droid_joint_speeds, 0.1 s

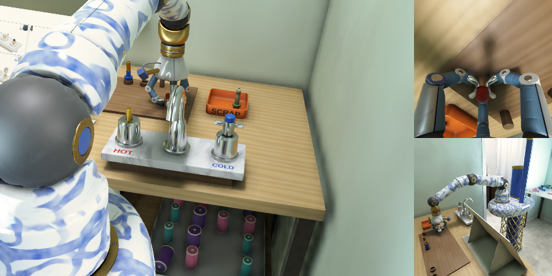R joints 5 70 4 48 -4 62 -21, 692 -31 857, 0 0 -100, 94 34 1, 21, tips 0 -21 132, 17 10 133, -14 8 133. Torso joints 582. Base. Camera -282 -191 1372, 85 4 -52, 11 -99 10

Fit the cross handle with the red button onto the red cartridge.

[0.00, 0.00, 0.00, 0.00, 0.00, 0.00, 0.00, 0.96, 0.000, 0.032, -0.002, -0.031, -0.019, -0.012, 0.029, -0.006, -0.009, 0.000, 0.000, 0.000, 0.00]
